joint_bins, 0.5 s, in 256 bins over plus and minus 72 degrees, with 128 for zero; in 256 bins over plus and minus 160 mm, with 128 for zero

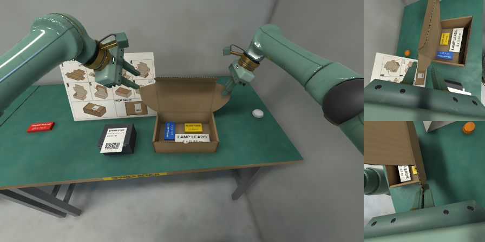R joints 91 21 -74 42 132 -104 -38, 650 -170 991, -1 42 -91, 100 0 -1, 2. L joints 80 44 -56 102 100 -87 -19, 588 152 1085, 47 -44 -76, -85 0 -53, 36. Torso joints 315. Base. Head 0 47. Camera 155 0 1351, 68 0 -73, 0 -100 0

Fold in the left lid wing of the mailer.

128 128 128 128 128 128 128 1 143 108 119 72 165 99 120 84 128 128 128 128 128 128
